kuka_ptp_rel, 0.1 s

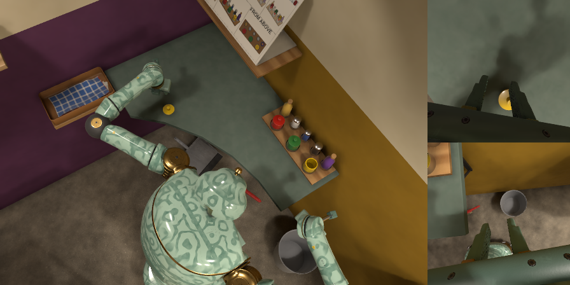R joints 133 56 -97 135 -120 100 41, 462 -197 108, 37 5 -93, 14 -99 0, 30. L joints 91 131 -70 117 123 -97 -114, 252 624 83, 16 19 -97, 75 -66 -1, 37. Torso joints 180. Base. Camera -26 -210 1451, 24 33 -91, 86 -52 3

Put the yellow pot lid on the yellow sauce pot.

R: PTP_REL {A1 -0.03, A2 0.08, A3 -0.03, A4 -0.03, A5 0.00, A6 -0.05, A7 -0.08}
L: PTP_REL {A1 -0.06, A2 -0.01, A3 0.08, A4 0.07, A5 0.01, A6 -0.03, A7 0.11}
SET_base({forward 0.3, left -15.9, turn_left 0.26})
